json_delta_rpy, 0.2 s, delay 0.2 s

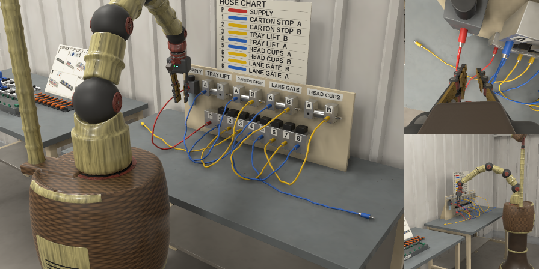R 759 102 202, 10 0 -100, 2 -100 0, 25. Base. Camera -929 -726 805, 85 37 -38, 39 -92 -2

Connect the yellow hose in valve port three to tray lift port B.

{"arm": {"position": {"x": 3.3, "y": 28.5, "z": -19.5}, "rotation": {"roll": 0.2, "pitch": 0.3, "yaw": 8.3}}}
